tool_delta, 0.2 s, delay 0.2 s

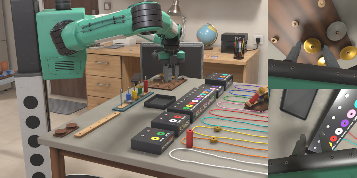R 158 418 1629, 0 100 0, 99 0 12, 34. L 185 537 2132, 0 100 0, -30 0 95, 56. Base. Camera 569, -1 27 96, 100 2 0

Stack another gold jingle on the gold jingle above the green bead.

R500500500 L500500506 B500500500
